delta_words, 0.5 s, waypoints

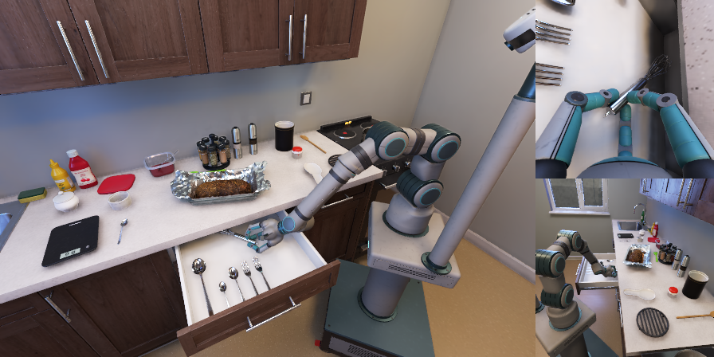R -100 842 764, -78 59 21, -6 -40 91, 18, tips 0 -22 178, 12 7 175, -16 11 177. Camera 865, -1 55 83, 100 2 0

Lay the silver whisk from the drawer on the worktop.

R right 30 up 2 near 21 cw 1 close 2t500502499i502501501m501496499
